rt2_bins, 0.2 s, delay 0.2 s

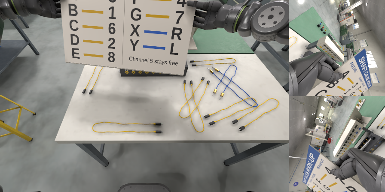R 576 -133 490, 26 95 17, 85 -14 -50, 0, tips 13 31 104, 16 42 105, 4 42 105, -11 40 103, -23 40 91. L 638 247 489, -6 -98 16, -85 13 51, 0, tips 13 -31 104, 18 -42 105, 5 -42 104, -10 -41 102, -23 -39 92. Base. Head 0 53. Camera 129 0 641, 60 0 -80, 0 -100 0

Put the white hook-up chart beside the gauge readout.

0 128 128 131 128 128 128 255 128 128 128 128 128 128 128 128 128 128 128 128 128 128 128 128 128 131 128 128 128 255 128 128 128 128 128 128 128 128 128 128 128 128 128 128 128 128 128 128 128 128
